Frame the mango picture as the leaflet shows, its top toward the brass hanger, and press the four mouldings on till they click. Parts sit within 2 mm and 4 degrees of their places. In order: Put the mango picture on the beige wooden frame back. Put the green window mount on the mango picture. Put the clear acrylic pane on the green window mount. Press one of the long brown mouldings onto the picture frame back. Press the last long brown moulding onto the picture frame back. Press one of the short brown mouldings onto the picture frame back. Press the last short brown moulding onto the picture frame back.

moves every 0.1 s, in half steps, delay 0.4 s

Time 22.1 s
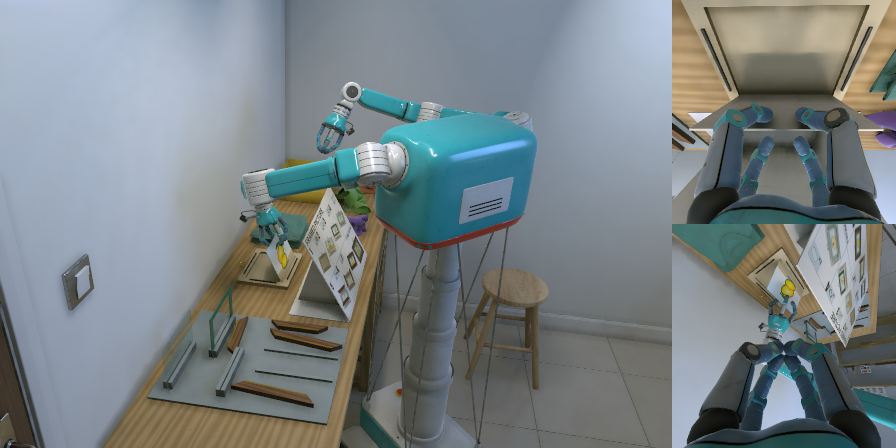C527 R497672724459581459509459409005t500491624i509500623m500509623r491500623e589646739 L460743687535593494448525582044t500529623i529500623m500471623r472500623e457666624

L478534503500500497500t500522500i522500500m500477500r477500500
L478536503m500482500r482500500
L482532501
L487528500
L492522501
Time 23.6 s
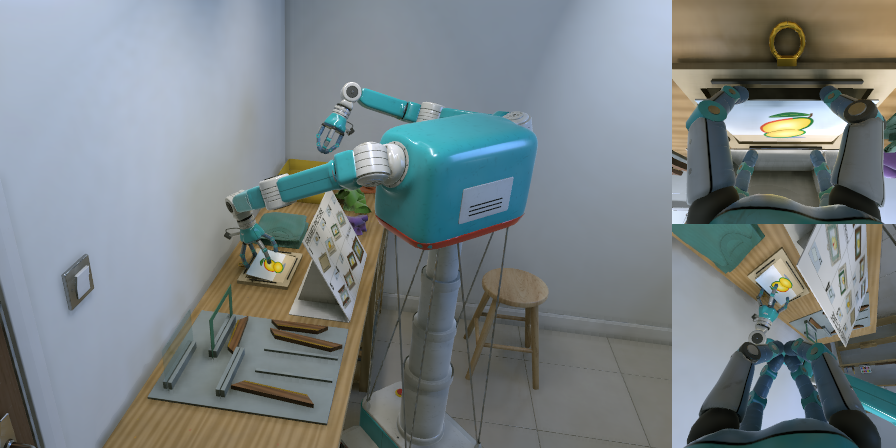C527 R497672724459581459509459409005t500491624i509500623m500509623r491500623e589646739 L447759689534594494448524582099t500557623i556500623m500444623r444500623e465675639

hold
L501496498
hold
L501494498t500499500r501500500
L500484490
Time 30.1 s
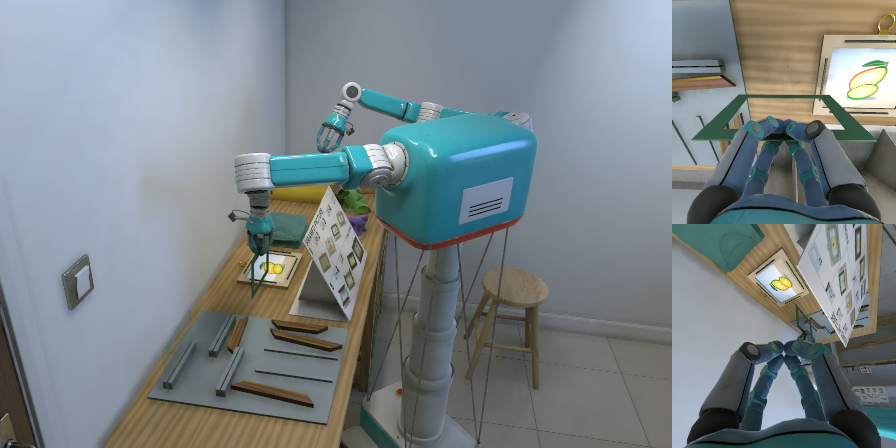C527 R497672724459581459509459409005t500491624i509500623m500509623r491500623e589646739 L456728652500600497443502582000t500506622i506500622m500494622r494500622e455642585

L543506594499502502500
L534516575
L523520549
L514522525500500500500
L506516509
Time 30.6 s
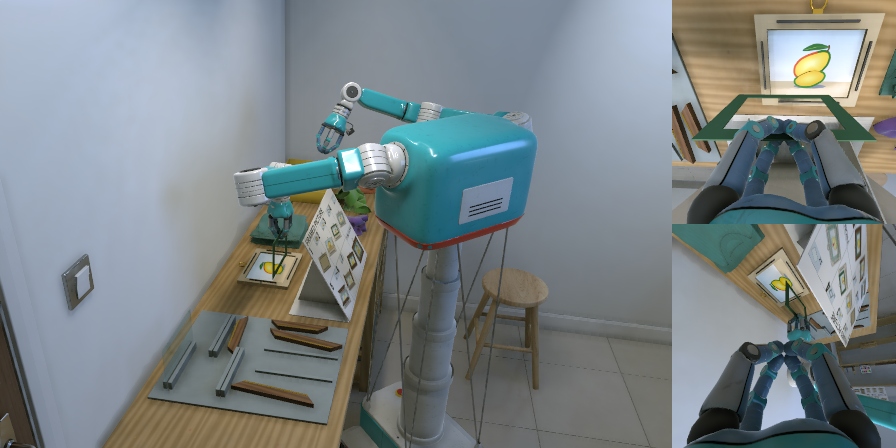C527 R497672724459581459509459409005t500491624i509500623m500509623r491500623e589646739 L468730678499600496444503582000t500506622i506500622m500494622r494500622e453660610

L502508501
L501500498
hold
hold
hold
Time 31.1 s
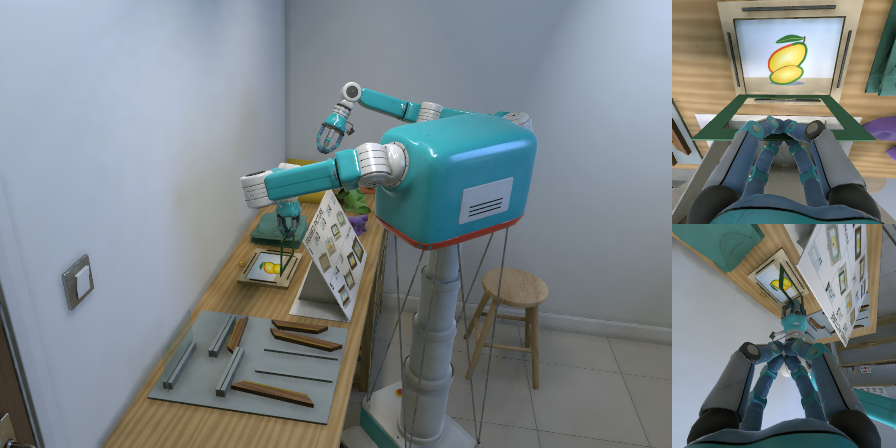C527 R497672724459581459509459409005t500491624i509500623m500509623r491500623e589646739 L471735685499600495444504583000t500506622i506500622m500494622r494500622e455665618

L504498501501498498500
L506500502
L504504501503498500500
L503506500
L502510497
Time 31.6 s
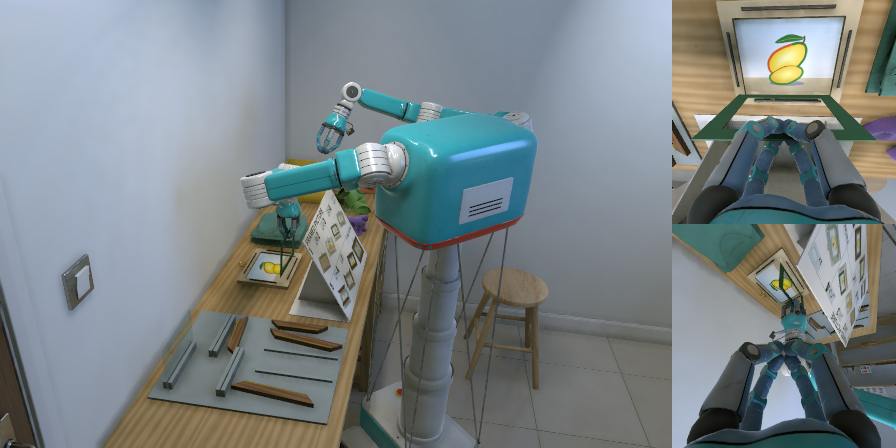C527 R497672724459581459509459409005t500491624i509500623m500509623r491500623e589646739 L471735686500600496443504582000t500506622i506500622m500494622r494500622e455665618

L501512498
L502506501
hold
L497500498504500495500
L489502492506500489500
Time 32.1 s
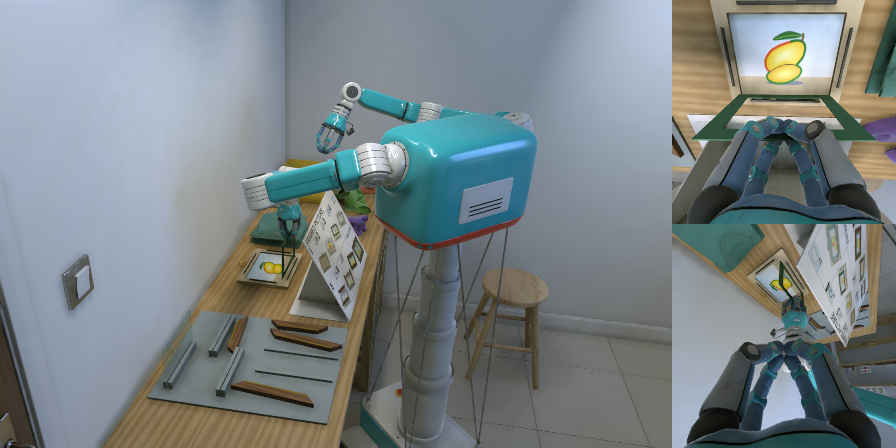C527 R497672724459581459509459409005t500491624i509500623m500509623r491500623e589646739 L472738686500600497443503582000t500506622i506500622m500494622r494500622e456667618

L475504494501500478500
L466502499497500468500
L462504504495500464500i462501459m500538459r538501459
L465506507495500466500t500476481i468501471m500532471r532501471
L480502503495500479500t500491494i487501492m500513492r513501492
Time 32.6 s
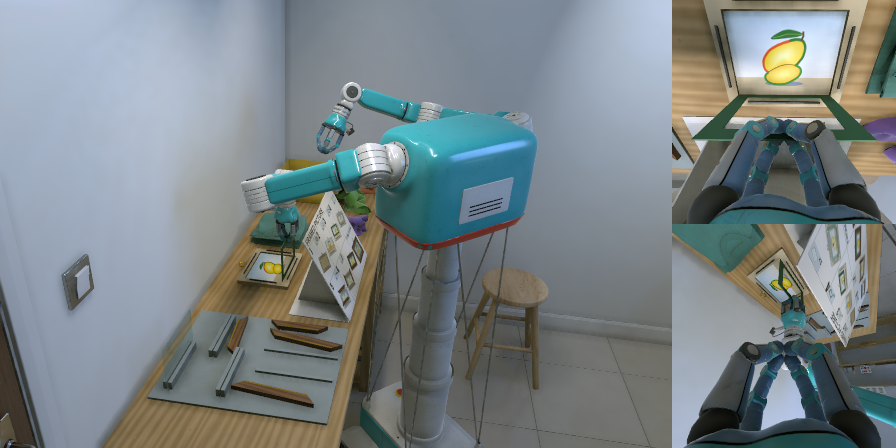C527 R497672724459581459509459409005t500491624i509500623m500509623r491500623e589646739 L469739685509600498443506582000t500506622i506500622m500494622r494500622e456667616

Lt500501500i501500500m500499500r499500500
L501496498t500502500i502500500m500498500r498500500
L500496497502500501500t500503500i503500500m500497500r497500500
Lt500503499i503500499m500497499r497500499
Lt500510500i510500500m500490500r490500500
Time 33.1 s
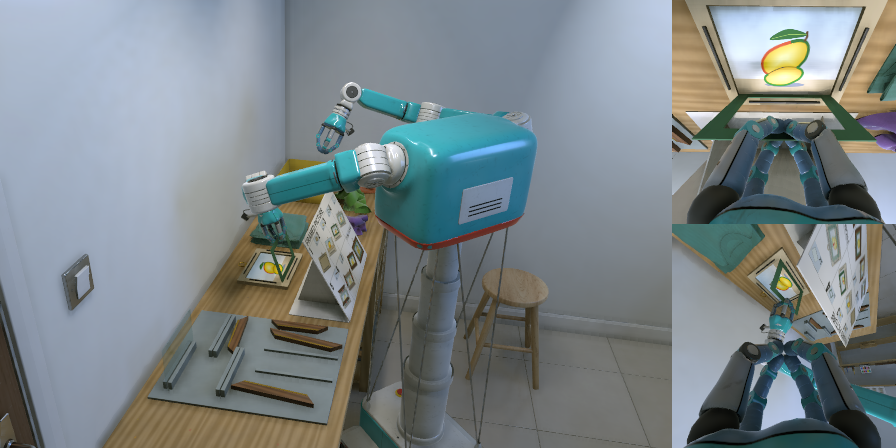C527 R497672724459581459509459409005t500491624i509500623m500509623r491500623e589646739 L463741687531595494446523581002t500508623i508500623m500492623r492500623e457669620

Lt500512500i512500500m500489500r488500500
Lt500508501i509500501m500491501r492500501
Lt500502500i504500501m500496501r497500501
Lt500504500i505500500m500495500r495500500
L500500500501502496500t500509500i509500500m500491500r491500500
